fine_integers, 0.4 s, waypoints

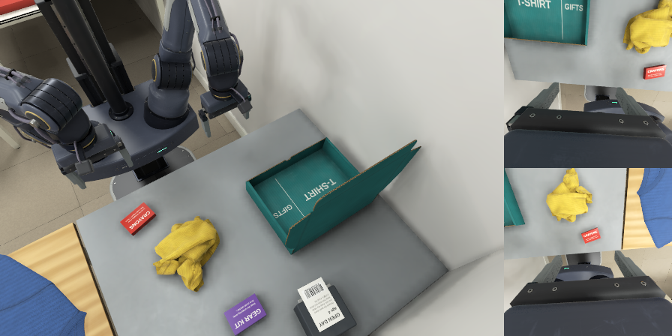R 398 -98 349, 1 0 -100, 0 -100 0, 101. L 382 230 295, 0 0 -100, 0 -100 0, 110. Base. Camera 887 -8 985, -43 27 -86, 53 85 0
39816,-9754,34893,31413,0,211,10100,38230,23029,29521,31414,2,-32,11000,0,0,0

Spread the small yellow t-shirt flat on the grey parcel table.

46416,-8454,28943,31375,-4,792,9200,38193,23004,29558,31415,0,-13,11000,3,1,-2
